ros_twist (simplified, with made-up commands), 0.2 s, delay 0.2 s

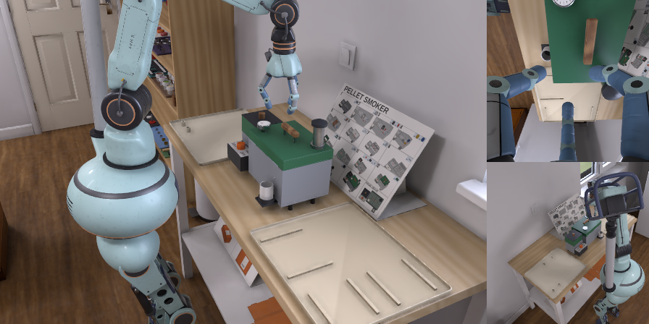R 385 -211 319, 2 -2 -100, 86 -51 2, 61, tips 0 -39 147, 33 19 146, -33 19 146. Base. Camera -185 -1200 786, 36 79 -50, 91 -41 -1

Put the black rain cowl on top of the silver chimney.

twist: {linear: {x: 0.000, y: 0.000, z: 0.000}, angular: {x: 0.00, y: 0.00, z: 0.00}}
gripper: {position: 0.061}
thumb: {thumb_x: 0.000, thumb_y: 0.000, thumb_z: 0.000}
index: {index_x: 0.000, index_y: 0.000, index_z: 0.000}
middle: {middle_x: 0.000, middle_y: 0.000, middle_z: 0.000}
cmd_vel: {linear: {x: 0.000, y: 0.000}, angular: {z: 0.00}}
